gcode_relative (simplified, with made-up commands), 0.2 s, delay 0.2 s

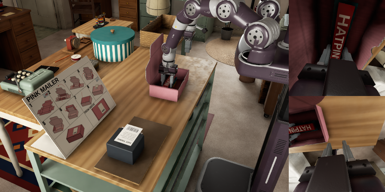R 444 -183 1042, 1 0 -100, 8 -100 0, 36. L 485 38 908, 0 0 -100, -100 -5 0, 40. Base. Camera 57 1255 1689, 35 -75 -56, -91 -42 0

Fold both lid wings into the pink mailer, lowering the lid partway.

T1 G91 G1 X12.7 Y5.5 Z12.4 A0.3 B-0.7 C13.7 S36.2
T2 G91 G1 X-1.6 Y7.6 Z44.9 A-0.8 B-0.1 C0.0 S40.0
